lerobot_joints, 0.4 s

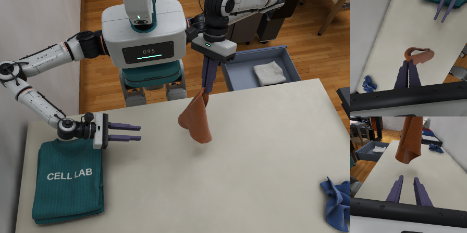R joints 110 66 -119 111 -19 43 -82, 430 -100 972, 6 91 -42, 100 -6 0, 32. L joints 150 40 -102 96 -56 94 -1, 421 163 1208, 38 -13 -91, -80 -54 -26, 4. Torso joints 278. Base. Camera 843 -6 1871, -45 7 -89, 18 98 -2
{"right_j1.pos": 110.1, "right_j2.pos": 66.3, "right_j3.pos": -118.6, "right_j4.pos": 111.3, "right_j5.pos": -19.2, "right_j6.pos": 43.1, "right_j7.pos": -81.6, "right_grip.pos": 25, "left_j1.pos": 150.4, "left_j2.pos": 40.4, "left_j3.pos": -102.3, "left_j4.pos": 95.7, "left_j5.pos": -56.2, "left_j6.pos": 93.7, "left_j7.pos": -1.4, "left_grip.pos": 3, "t1.pos": 278.5, "forward.pos": 0.0, "left.pos": 0.0, "turn_left.pos": 0.0}

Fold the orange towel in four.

{"right_j1.pos": 107.9, "right_j2.pos": 66.1, "right_j3.pos": -117.6, "right_j4.pos": 112.7, "right_j5.pos": -17.8, "right_j6.pos": 39.8, "right_j7.pos": -82.9, "right_grip.pos": 25, "left_j1.pos": 152.8, "left_j2.pos": 37.7, "left_j3.pos": -104.3, "left_j4.pos": 96.8, "left_j5.pos": -57.1, "left_j6.pos": 94.6, "left_j7.pos": 11.5, "left_grip.pos": 5, "t1.pos": 278.5, "forward.pos": 0.0, "left.pos": 0.0, "turn_left.pos": 0.0}
